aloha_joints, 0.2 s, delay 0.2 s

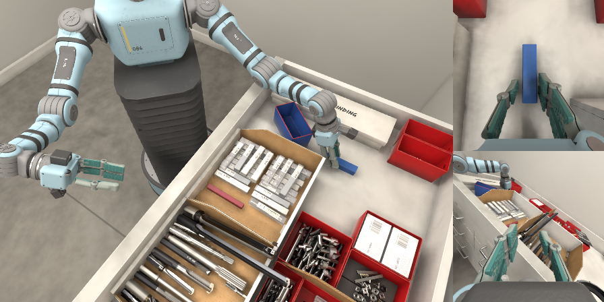R joints 67 15 51 79 -94 -86, 589 -118 228, 25 92 -30, 91 -12 40, 42. L joints 57 32 50 8 -86 -158, 547 535 26, 30 31 -90, 71 -71 -1, 37. Torso joints 278. Camera 954 93 839, -53 10 -84, 21 98 -1
[0.994, 0.566, 0.867, 0.138, -1.505, -2.759, 0.31, 1.174, 0.258, 0.890, 1.380, -1.643, -1.505, 0.35, 0.278]

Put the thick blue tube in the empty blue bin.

[0.996, 0.566, 0.861, 0.137, -1.501, -2.760, 0.16, 1.174, 0.257, 0.889, 1.380, -1.643, -1.505, 0.35, 0.278]
